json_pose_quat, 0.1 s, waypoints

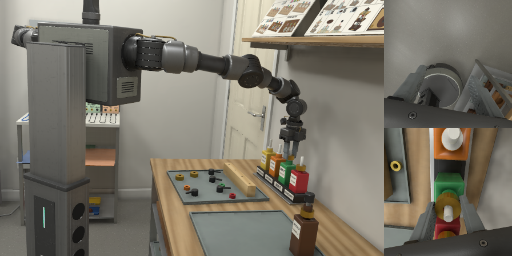R 529 -680 166, 0 1 -100, 85 -52 -1, 37. L 427 483 234, 0 0 -100, 70 -72 0, 68. Base. Camera -993 -975 598, 87 44 -22, 47 -88 7
{"right": {"position": [0.529, -0.680, 0.166], "rotation": [0.003, -0.872, -0.489, 0.000], "gripper": 0.037}, "left": {"position": [0.427, 0.483, 0.234], "rotation": [0.001, 0.926, 0.377, 0.002], "gripper": 0.068}, "base": [0.000, 0.000, 0.000]}

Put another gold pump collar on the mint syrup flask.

{"right": {"position": [0.530, -0.680, 0.154], "rotation": [0.002, -0.872, -0.489, 0.000], "gripper": 0.000}, "left": {"position": [0.427, 0.484, 0.234], "rotation": [0.001, 0.926, 0.378, 0.002]}}
